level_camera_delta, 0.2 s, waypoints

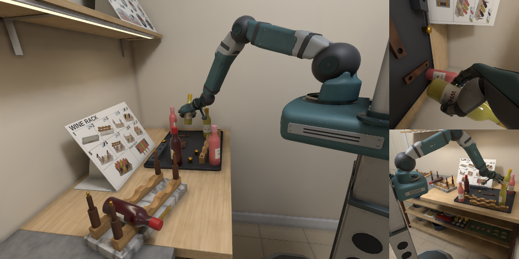R -54 320 1151, 2 64 77, -99 -9 10, 44, tips 16 17 124, 21 75 125, 4 76 125. Base. Camera 462, -1 34 94, 100 4 0

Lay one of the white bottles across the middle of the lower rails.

R493484467483506508485t500528493i500483496m500491498
